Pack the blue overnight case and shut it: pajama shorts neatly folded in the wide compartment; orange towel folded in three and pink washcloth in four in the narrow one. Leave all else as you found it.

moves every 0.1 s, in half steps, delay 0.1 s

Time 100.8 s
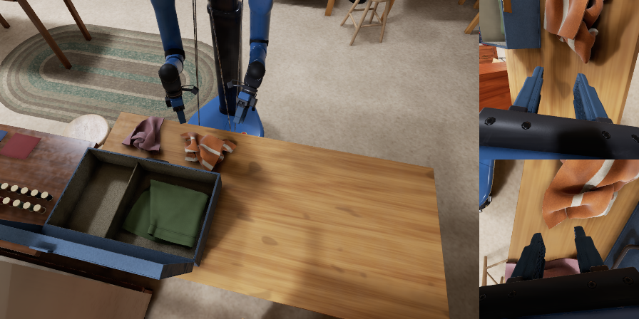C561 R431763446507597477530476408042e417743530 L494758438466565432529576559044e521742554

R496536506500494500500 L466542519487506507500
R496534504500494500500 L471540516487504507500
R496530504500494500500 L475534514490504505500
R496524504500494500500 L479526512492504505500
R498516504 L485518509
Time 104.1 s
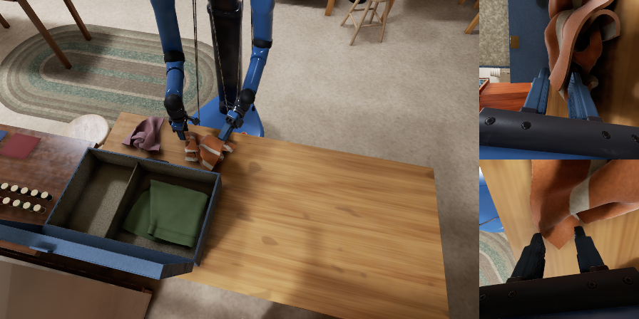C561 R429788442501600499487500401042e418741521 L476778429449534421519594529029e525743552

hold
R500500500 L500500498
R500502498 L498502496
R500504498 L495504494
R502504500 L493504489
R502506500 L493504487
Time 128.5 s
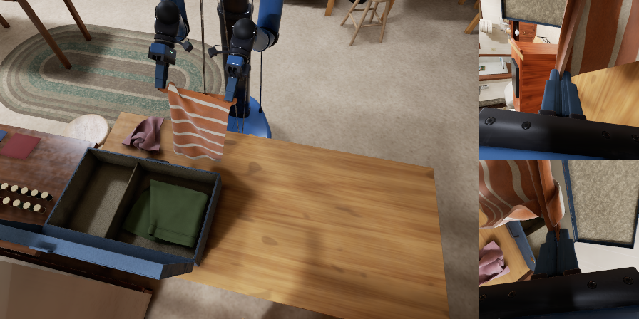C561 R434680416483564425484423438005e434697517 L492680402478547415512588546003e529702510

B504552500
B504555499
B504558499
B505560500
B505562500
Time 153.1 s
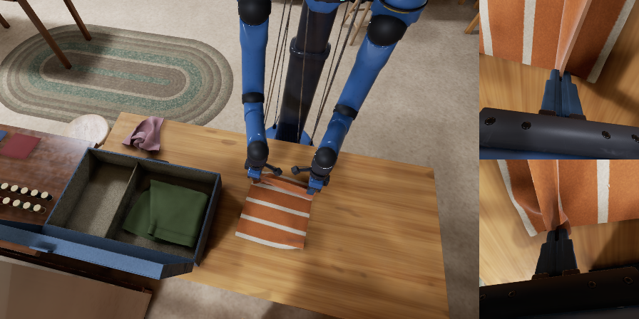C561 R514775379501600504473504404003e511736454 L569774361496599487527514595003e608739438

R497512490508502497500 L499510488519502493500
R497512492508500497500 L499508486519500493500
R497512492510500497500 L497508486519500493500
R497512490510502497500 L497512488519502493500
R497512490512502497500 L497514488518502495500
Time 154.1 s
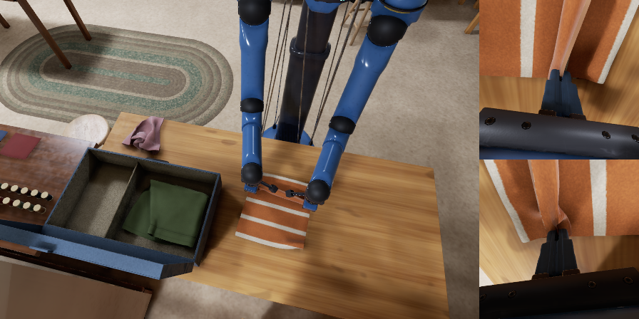C561 R513783373507597524472525407003e510731439 L568782354507597522529477593003e598730415

R495518490512502497500 L495520486517500493500
R497516490510500497500 L497518486516500495500
R497514492508500497500 L497516488514500497500
R498510494506500498500 L499512492510502497500
R498506496506500500500 L500508494506502496500
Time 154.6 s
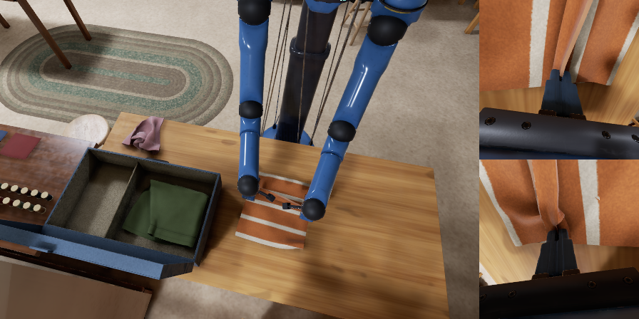C561 R512787370511593534472536411003e509726430 L566787350511592537528462588003e593722402

R498504498504500500500 L500504496504500498500
hold
hold
hold
R500500502496500502510 L500500500494500502510
R500500500490500503520 L500500500488500503520
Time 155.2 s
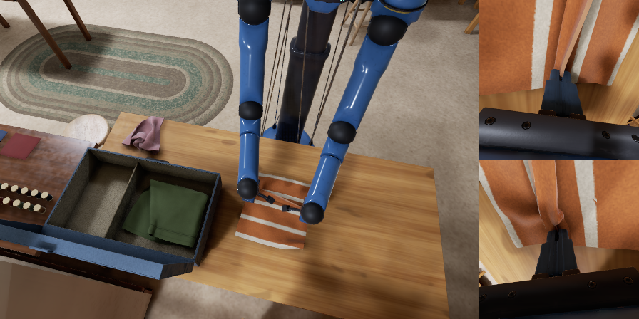C561 R512788369511593536472537412003e508724428 L566788349512591539528459587003e591719398

R500498500486500505500 L502498500486500503500
R502498502486500505525 L502498500486500503531
R502498502486500505500 L500498500486502505500
R500498500488500505511 L498498500486502505515
R500498500488500505500 L498498500486500505500
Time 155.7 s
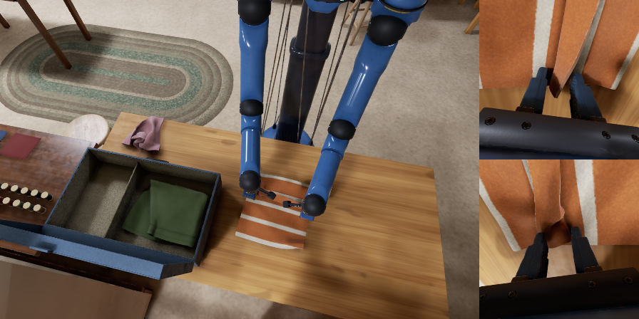C561 R512788369508597524471525408034e509729435 L567788349509596527529472591034e594725406

R500498500486500505511 L500498500486500505511
R500498500486500505500 L500498500488500503500
R500498500488500503500 L500498500488500503500
R500498500492500501500 L500498500492500503500
hold
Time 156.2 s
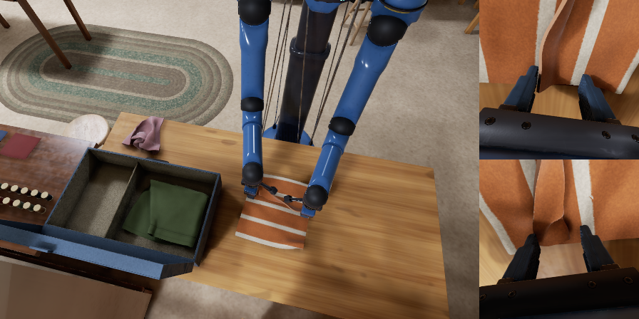C561 R512787369504599511470512405057e510732442 L566787349505599514530485594057e597729413

hold
hold
hold
R504498504496498502500 L498496498498500500500
R507496509492498503500 L498494496494500502500
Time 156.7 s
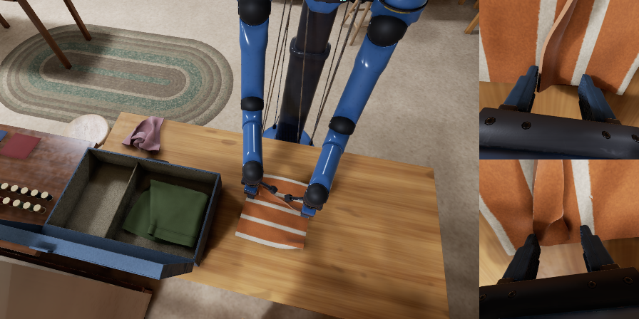C561 R512787369504599510470511405057e510733443 L566787349504599513530486594057e598730414

R511496511490500505500 L497490492492500503500
R511496513488502505500 L497488490492500503500
R511496513484500505500 L495484486490500503500
R509498511481500507500 L495484484488500503500
R507500509481500507500 L493482481490500503500
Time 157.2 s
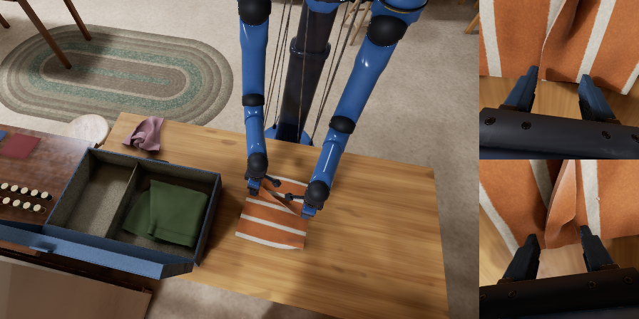C561 R514786372500600499470499405057e512736452 L566784346502600506530494595057e598731415

R504500504484500505500 L493482481494500504500
R502502502486500505500 L493480481
R500504502486500505500 L493482481
R500504500488500503500 L493482481
R500504500490500503500 L495484484
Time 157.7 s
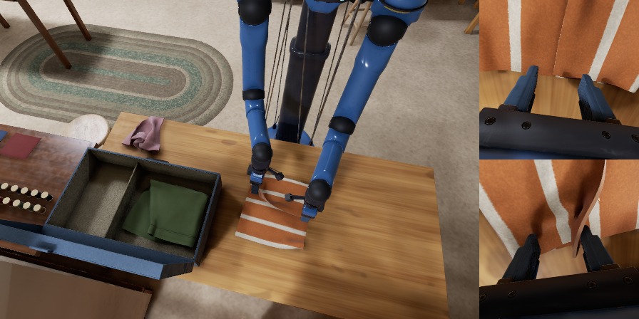C561 R515787373494598483470482406057e512738462 L564779341500600500530500595057e597729413

R500504500492500503500 L495488488
R500504500494500502500 L497490490
R500502500
hold
hold
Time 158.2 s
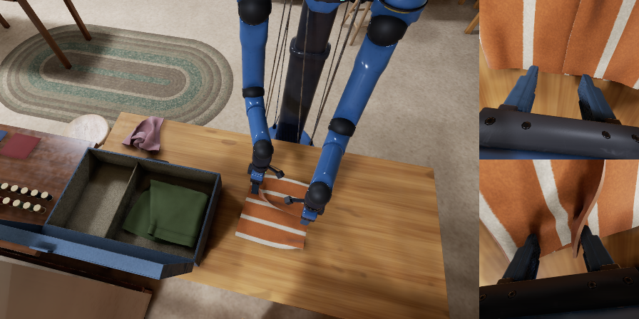C561 R515788373493597477471476407057e512739466 L563776338500600500530500595057e596727410

hold
hold
L500498502
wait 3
R498500496
R497500492
R495500488
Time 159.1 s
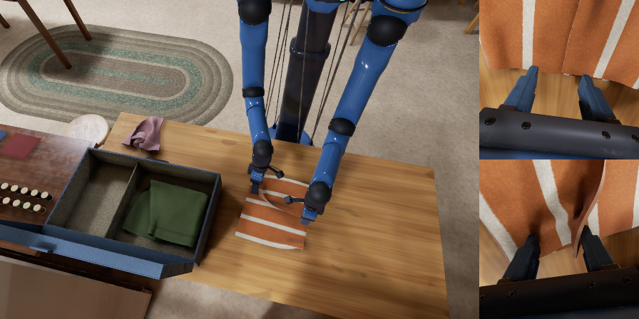C561 R515788373493597477471476407057e512739466 L563776338500600500530500595057e596728410

R495500484
R494500479
R494500477
R492500475
R492502477
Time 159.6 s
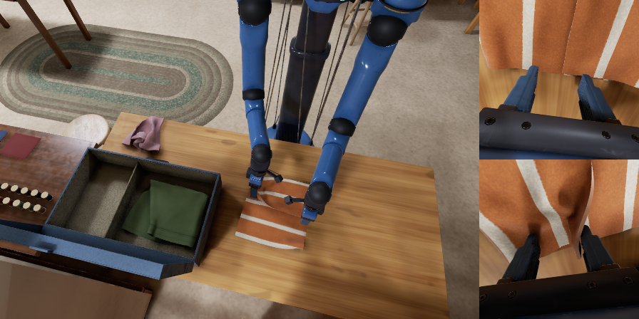C561 R514788368493597477471476407057e512738461 L563776338500600500530500595057e596728410

R492500475
R492500475
R492500477
R492500477
R492500477
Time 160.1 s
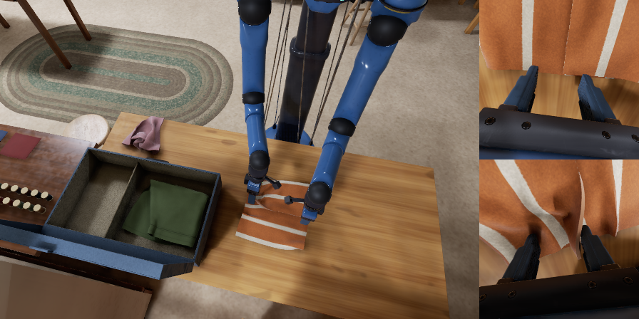C561 R512788362493597477471476407057e512737455 L563776338500600500530500595057e596728410

R492498475
R492500475
R492500475
R494500477
R494500475
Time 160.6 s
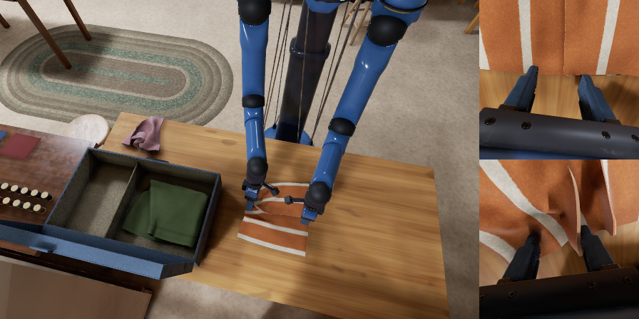C561 R509788355493597477471476407057e511735448 L563776338500600500530500595057e596728410

R492500475
R492498477
R494500479
R493500481
R495500486
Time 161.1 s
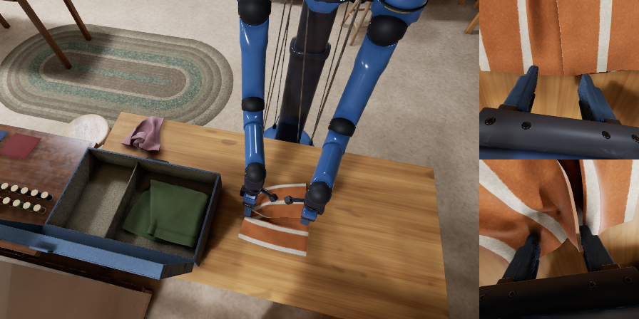C561 R508788349493597477471476407057e511732442 L563776338500600500530500595057e596728410

R497500490
hold
hold
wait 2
R502500504
R503500508
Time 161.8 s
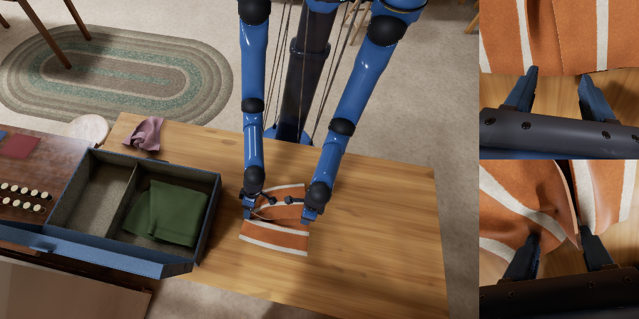C561 R507788346493597477471476407057e511731440 L563776338500600500530500595057e596728410

R503500514
R505500518
R508502523
R508500525
R508500525
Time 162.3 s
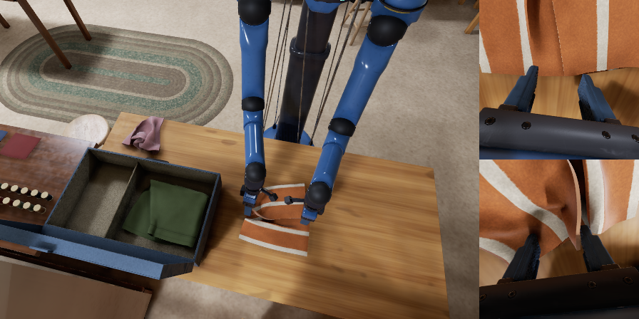C561 R508788350493597477471476407056e511733444 L563776338500600500530500595057e596728410

R508502525
R508500525
R508500527
R508500525
R508502525
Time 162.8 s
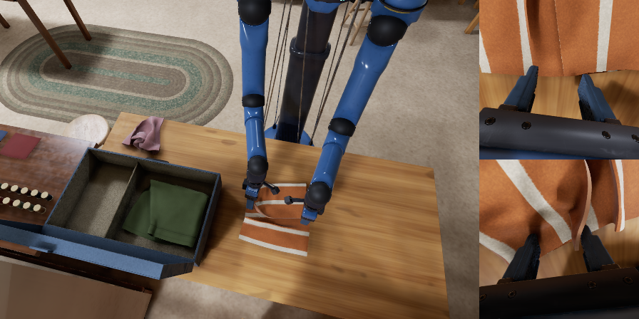C561 R510788357493597477471476407056e512735451 L563776338500600500530500595057e596728410

R508500525
R508502527
R508500525
R508500525
R506500523
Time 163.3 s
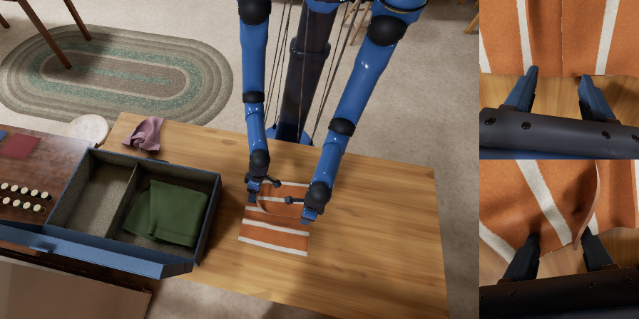C561 R512788364493597477471476407056e512737457 L563776338500600500530500595057e596728410

R506502521
R505502514
R503500510
hold
hold
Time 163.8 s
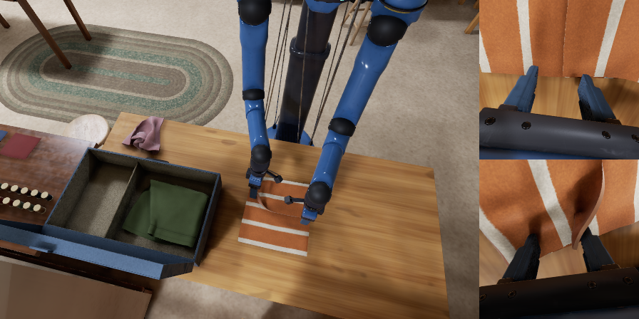C561 R514788369493597477471476407056e512738462 L563776338500600500530500595057e596728410

hold
R500488500 L500494496498500500497
R500476498500500500497 L499488490
R499464492500498500500 L497484484500498500500
R497456484500498500495 L496480480498496500491
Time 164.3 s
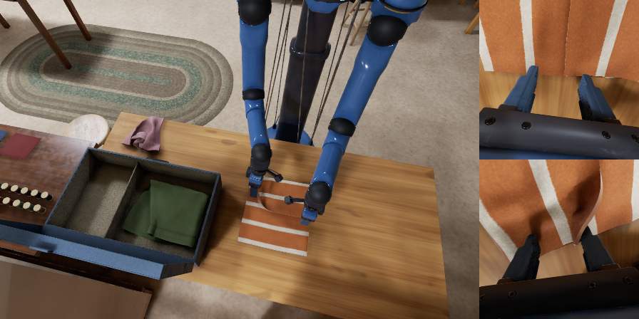C561 R514786369493597477471476407057e512738462 L563775337500600499530501595056e596727409

R492450473502498500500 L494476473496496502500
R489446461504498500497 L494474469494496502497
R486450453504498498500 L494476469494494502500
R484456449504496498500 L494478469494494502500
R484464447504496498500 L494480469494496502500
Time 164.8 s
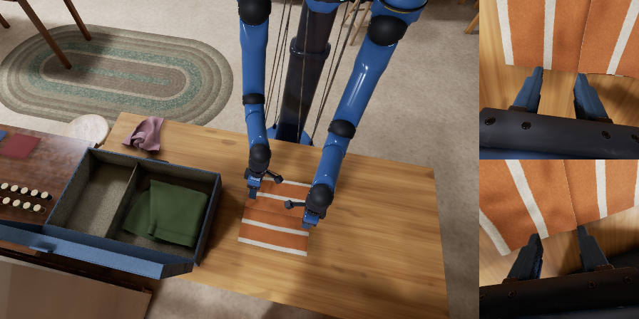C561 R512773360494597479473478406049e512735450 L561769330499600496526504596044e594724404

R484470445506498498497 L496484472
R484476445508498499500 L494486473498498500500
R485480443508498499500 L494486473
R485484441508498499500 L494488471
R485486441508498497497 L494490473
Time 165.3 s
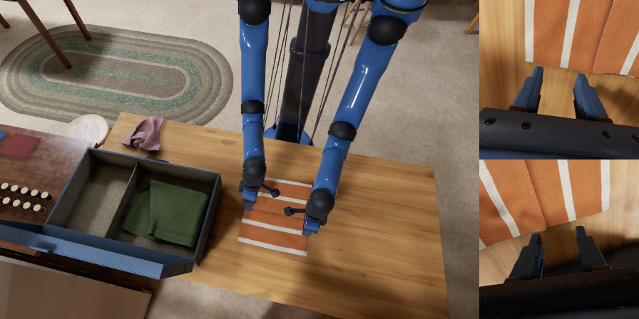C561 R507765345496599485475485404046e510726431 L560765322499600493524507597044e592719398

R485490443508498497500 L494492477
R486492449506500498500 L496492480
R489494461504500498500 L497494484
R492496471 L497496490
R497498486502500500500 L498498496
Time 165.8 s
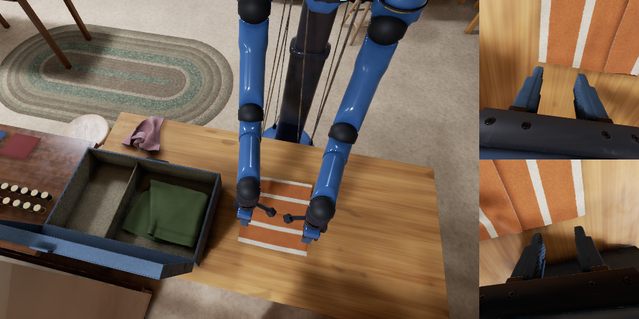C561 R504763330498600493476492403043e508713414 L559763315499600493524507597044e590714393

R500498496
hold
hold
R500504500e500512502 L500504500e500510500
R500516500e500524502 L500516500e500522500
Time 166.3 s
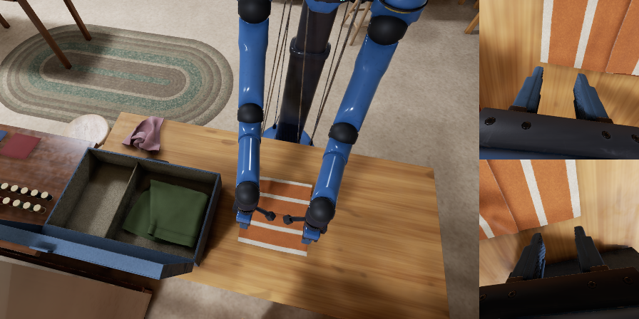C561 R503763328498600494476493403043e508710412 L558763315499600493524507597044e590713392

R500532500e500536502 L500532500e500536500
R500544500e500542502 L500544500e500542500
R500552500e500544502 L500554500e502544502
R500550500e500542502 L500550500e502542502
R500544502e500542502 L500544502e500542500
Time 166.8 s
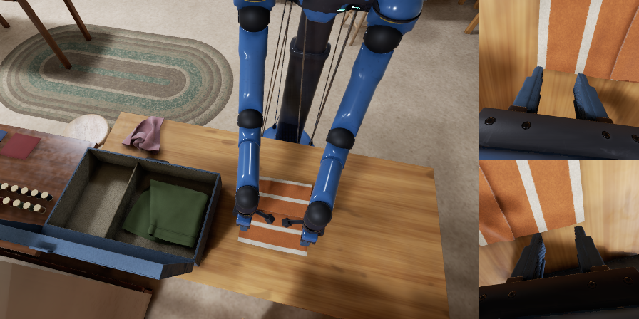C561 R503773328498600494476493403043e508720412 L558773315499600493524507597044e590723392

R500538502e500542502 L500538502e500542500
R500532500e500542500 L500530500e500540500
R500518500e500532500 L500518500e500532498
hold
hold
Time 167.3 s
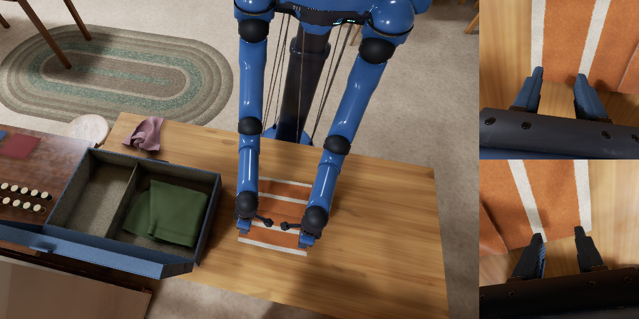C561 R503782328498600494476493403043e508731412 L558782315499600493524507597044e590733392

hold
hold
hold
R500506498 L500504498
R500508494502498498500 L502508496502500500500
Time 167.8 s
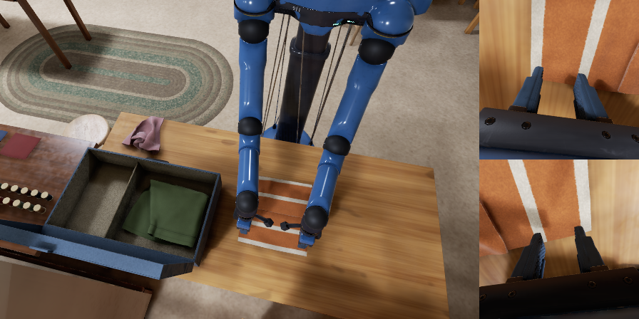C561 R503782328498600493476493403043e508731412 L558782315499600493524507597044e590734392

R499510490 L503512492504500500500
R499514488502500498500 L503516490504500500500
R501520486504500498500 L503518490504500498500
R499520482506500498500 L503520488506500498500
R499518484 L503520488
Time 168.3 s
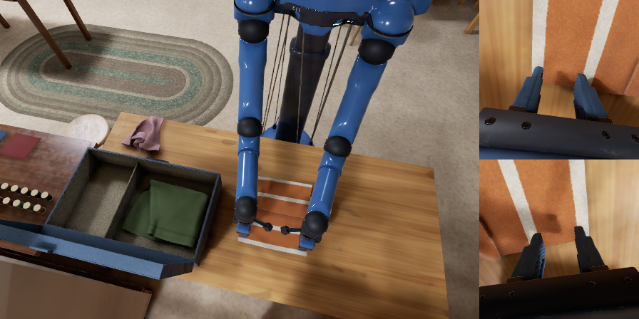C561 R503786326499600496476496403043e507726408 L559786313499600496524504597044e590730389

R499516486502498498500 L503516490504500500500
R501512490502498498500 L502512494
R500506494502500500500 L500506496502500500500
R500504498 L500504500
hold
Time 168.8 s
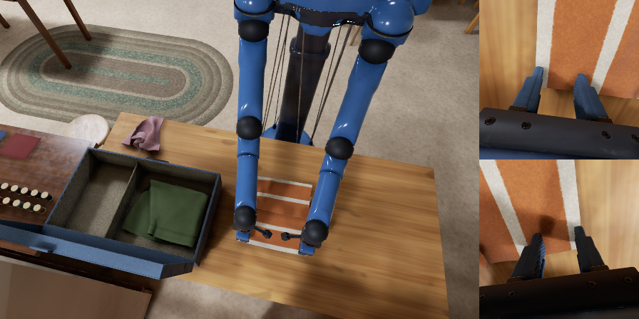C561 R503790322500600500477500403043e507716401 L560790310500600500524500597044e589725385

hold
hold
R500502500 L500502500
R500506500 L500506500
R500506500 L500506500
R500506502 L500506502
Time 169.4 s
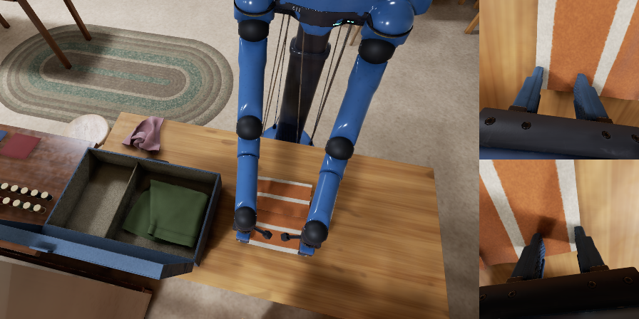C561 R503791322500600500477500403043e507715400 L560791310499600500524500597044e589725384

R500506500 L500506502500500498497
R500508500 L500508502
L500510500
L500510500500500500496
hold
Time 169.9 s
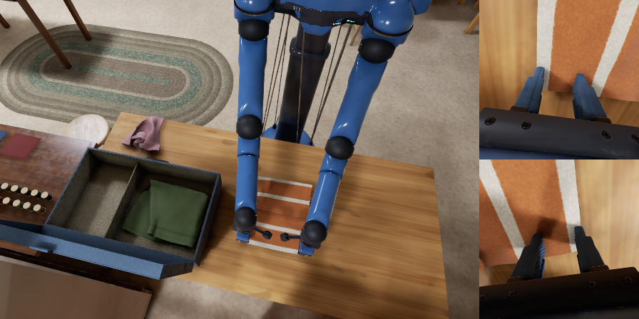C561 R503792322500600499477500403043e507713399 L560792310500600500524500597041e588724384

R500508502 L500508502
L500508502502500500500
hold
L500508502500500500503
hold
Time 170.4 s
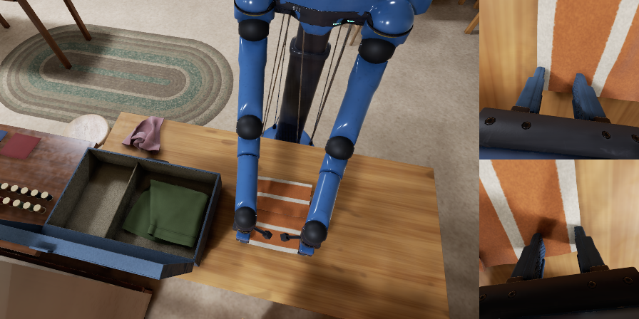C561 R503792322500600499477499403043e507714399 L560792310500600500524500597040e588724384

hold
L500508500502500500497
hold
hold
R500508502502500500494 L502508502500500500504
